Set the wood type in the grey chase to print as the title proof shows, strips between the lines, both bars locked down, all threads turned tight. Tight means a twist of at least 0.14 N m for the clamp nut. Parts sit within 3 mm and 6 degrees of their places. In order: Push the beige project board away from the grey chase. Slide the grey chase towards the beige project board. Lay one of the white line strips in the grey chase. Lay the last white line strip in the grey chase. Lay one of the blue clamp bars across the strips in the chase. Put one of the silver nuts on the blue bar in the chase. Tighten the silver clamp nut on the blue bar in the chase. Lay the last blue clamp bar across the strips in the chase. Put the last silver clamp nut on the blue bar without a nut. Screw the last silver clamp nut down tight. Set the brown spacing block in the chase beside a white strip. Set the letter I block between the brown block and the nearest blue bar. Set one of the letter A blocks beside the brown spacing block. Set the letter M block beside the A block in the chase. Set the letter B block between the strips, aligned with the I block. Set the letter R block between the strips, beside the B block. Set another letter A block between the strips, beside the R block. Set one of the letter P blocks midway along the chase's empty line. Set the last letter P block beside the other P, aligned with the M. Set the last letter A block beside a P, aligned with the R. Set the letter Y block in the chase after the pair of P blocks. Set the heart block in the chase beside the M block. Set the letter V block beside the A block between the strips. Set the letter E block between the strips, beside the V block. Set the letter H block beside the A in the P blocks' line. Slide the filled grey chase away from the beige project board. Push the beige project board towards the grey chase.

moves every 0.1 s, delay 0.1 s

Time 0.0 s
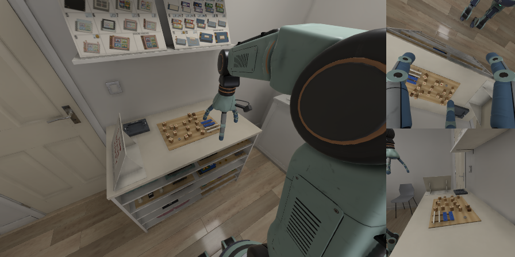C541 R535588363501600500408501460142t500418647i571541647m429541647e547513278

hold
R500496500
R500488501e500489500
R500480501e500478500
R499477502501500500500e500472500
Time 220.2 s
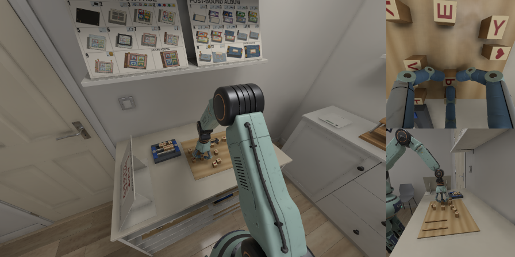C541 R520671382501600499484500401025t500479633i517509632m482510632e533543327

Rt500504498m506497497
Ri495498498m506496497
Rt500505497i495498497m507495496
R500500500i494497496m508495496
R499496500
R498488501t500506497i492496496m509494495
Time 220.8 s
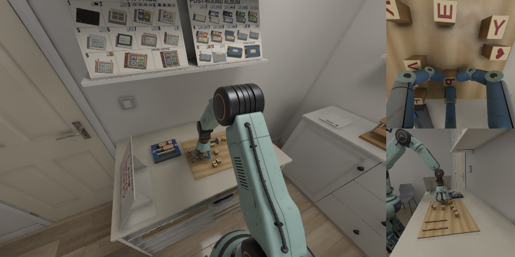C541 R520671382501600499484499401025t500479632i517509632m482510633e533543327

R491474502501500501500t500507496i492496495m510493494
R480464502502499501500
R461469504502499501500
R444481507502499501500
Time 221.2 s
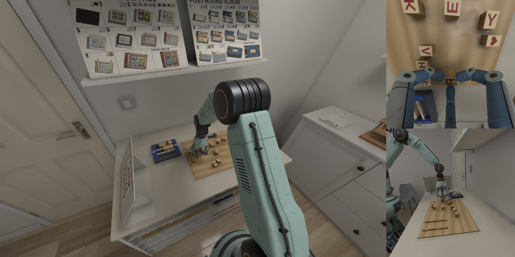C541 R513659383499600502485502401025t500479632i517510632m482510633e532538322

R437493509503498501500
R436499509503498501500
R436500508503499501500
R438501507503499502500
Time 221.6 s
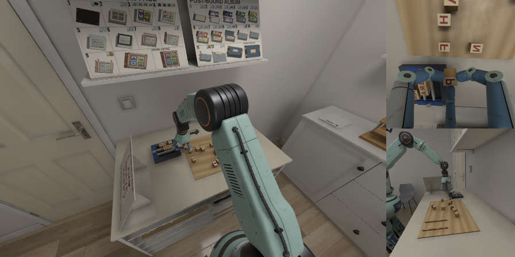C541 R485655387499600506487505401025t500479632i517510632m482510633e521541321

R444504506503498502500
R454508506i492495495m510493493
R472509504
R487508502501500501500
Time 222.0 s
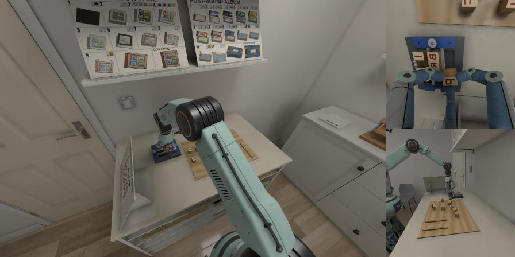C541 R463658389498600509488508401025t500479632i517510632m482510633e509551322

R497504501
hold
hold
R500505500499500503500
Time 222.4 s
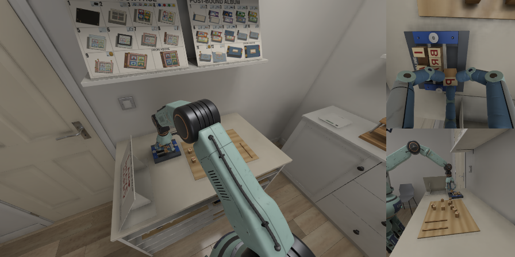C541 R461659390497600509488509401025t500479632i517510632m482510633e507553323

R501510500498500506500
R502510501
R501508500m510492492
R500508499
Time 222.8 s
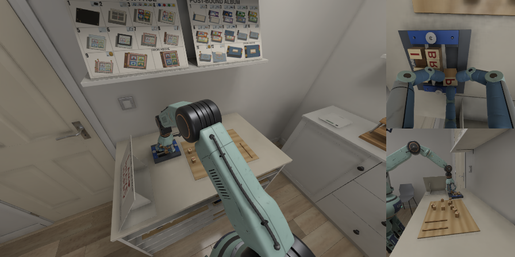C541 R461663390492599508488507401025t500479632i517510632m482510633e508554324

R499507500
R500506501
R500506500
R501504499
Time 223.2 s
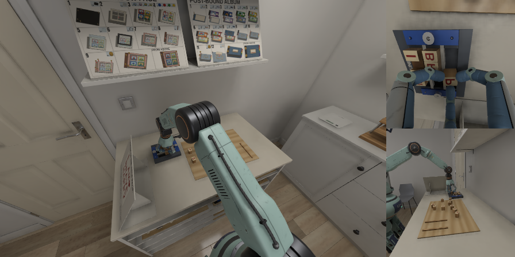C541 R461666390492599508488507401025t500479633i517509632m482510633e507556325

R501502498499500500500
R500502499497500499500
R499504502495500498500
R498505503494500498500
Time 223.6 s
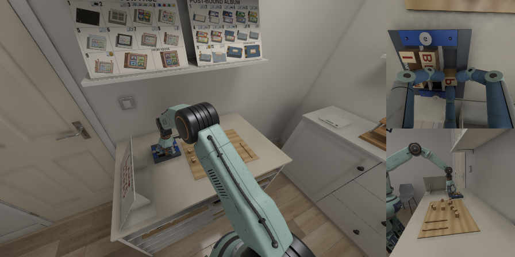C541 R461667390493600503488503401025t500479633i517509632m482510633e507559327

R499504503493500498500
hold
R500501501499500499500
hold
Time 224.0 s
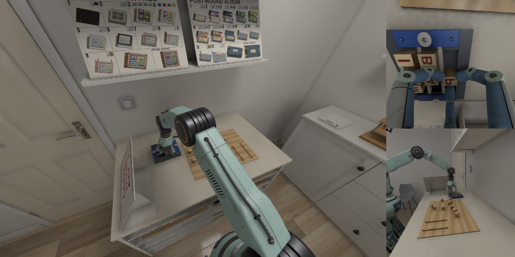C541 R461668390495600497488497401025t500479633i517509632m482510633e506563329

hold
Rt500504498i496498498m505496497
Rt500499500i499500500m501500500
Rt500498500i502501500m498501500
Rt500497500i503501500
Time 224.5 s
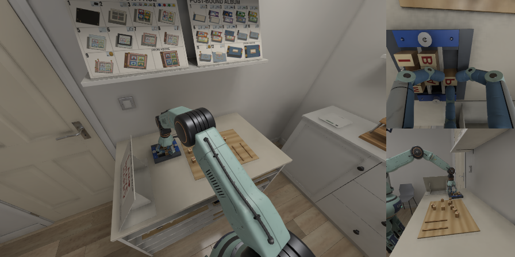C541 R461669390496600497488497401025t500479633i517509632m482510633e506563329

hold
Rm498501500
hold
Rt500499500
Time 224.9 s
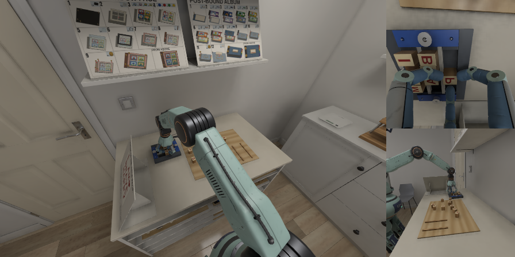C541 R461668390496600497488497401030t500476632i520510632m480511633e506563329

hold
hold
R500495500499502500500t500497501i501501500
R503489501499507500500
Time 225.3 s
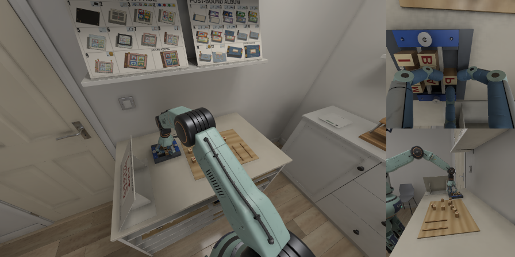C541 R461668390496600497487496401031t500475632i520510632m479511633e506563329

R517485506499521499500t500499500m499501500
R531484511499536498500t500501500i501501500m500501500
R538489513498546498500
R540495514498550499500
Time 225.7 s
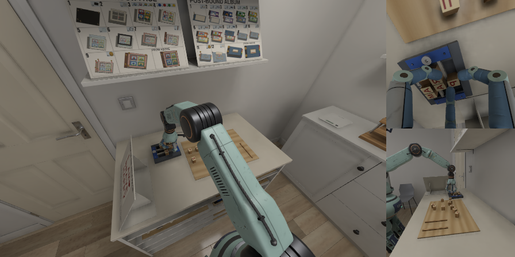C541 R473662394496600497441496419033t500475633i521511632m479512633e512558329

R539499513498552498500i500501500
R537500512498553498500
R534500512498552498500
R534500511498553498500
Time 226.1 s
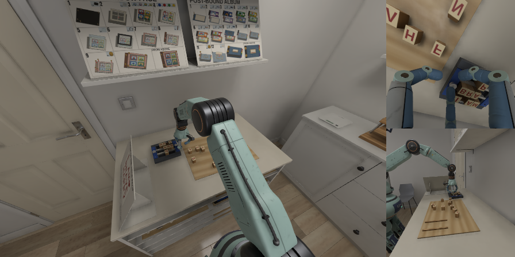C541 R487661399496600498403496477033t500475633i521512633m479512633e519556331

R532500511498552498500
R532500511498552498500
R531500511499552499500
R531500510499552499500
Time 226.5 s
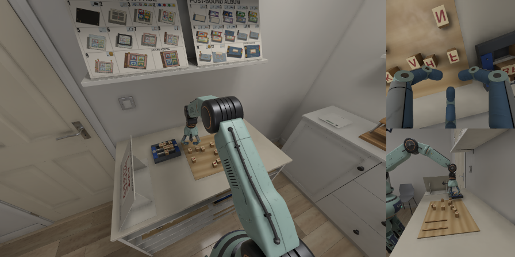C541 R504661405497600498422499562033t500475633i521512633m479512633e527555334

R530500510498552498500
R530500510498552498500
R531500510499553499500
R531500511500553499500
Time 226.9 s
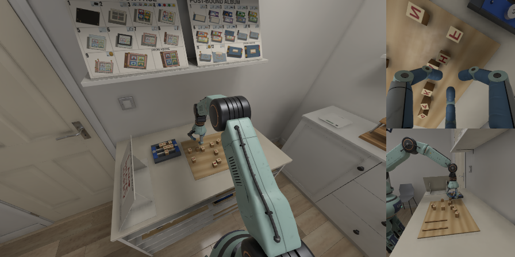C541 R517661409498600498491502600033t500475633i521512633m479512633e534556336

R531500511499552499500
R532500511499553499500
R532500511499552498500
R533500511500552498500
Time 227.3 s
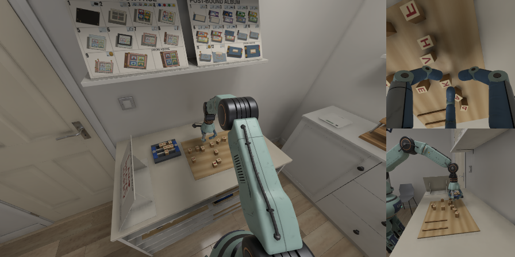C541 R529661414498600499557502582033t500475633i521512633m479512633e539558338

R535501511500553499500
R536500512500553499500
R537500513500552499500
R539502513500552499500
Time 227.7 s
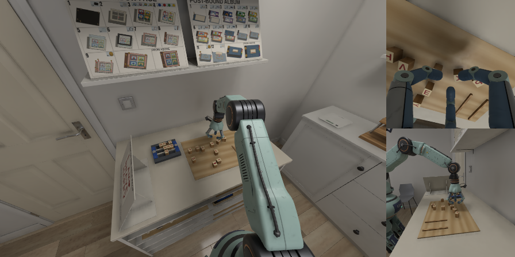C541 R545661419499600499599501515033t500475633i521512633m479512633e546561341

R540505513500548499500
R537508512500542499500
R525509509500529500500
R511509504501515500500
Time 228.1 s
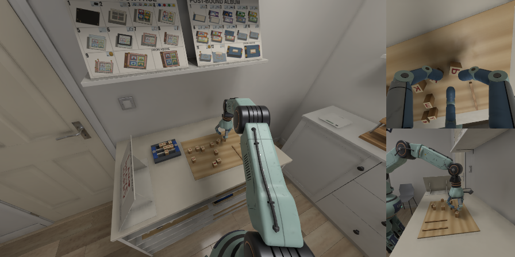C541 R561664425500600499586500449033t500475633i521512633m479512633e555568344

hold
R500501500500501499500
hold
hold
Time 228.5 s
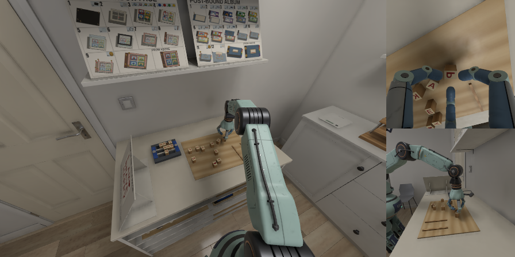C541 R563666425500600500582499442033t500475633i521512633m479512633e556571345

hold
R499505500
R500510501501501500500
R500511501
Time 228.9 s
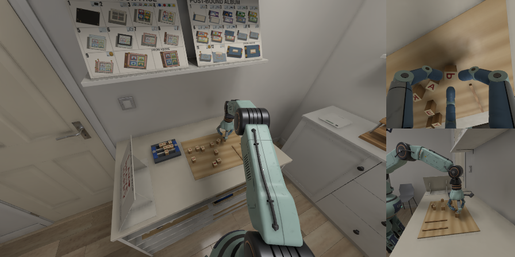C541 R563668425500600500581500442033t500475633i521512633m479512633e556572345

R500509500500501501500
R500507500
R500504500
R500502500
